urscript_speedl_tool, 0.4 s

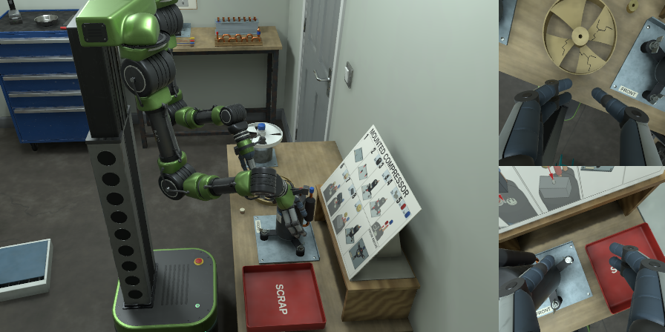R 173 1000 1076, 50 85 -13, -21 -3 -98, 82, tips 0 -50 146, 12 48 147, -12 49 147. L 12 1053 1417, 17 98 6, 39 -1 -92, 29, tips 0 23 146, 12 -22 146, -12 -22 147. Base. Camera 2017, 0 59 81, 100 -1 0

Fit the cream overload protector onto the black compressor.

speedl(in_tool([-0.039, 0.046, 0.058, 0.13, -0.04, -0.13]), a=5) # right
rq_move(89) # right
set_thumb([0.000, 0.000, 0.000]) # right
set_index([0.000, 0.000, 0.000]) # right
set_middle([0.000, 0.000, 0.000]) # right
speedl(in_tool([-0.128, 0.095, 0.116, -0.04, -0.30, 0.11]), a=5) # left
rq_move(196) # left
set_thumb([0.000, 0.000, 0.000]) # left
set_index([0.000, 0.000, 0.000]) # left
set_middle([0.000, 0.000, 0.000]) # left
set_base([0.000, 0.000, 0.000])
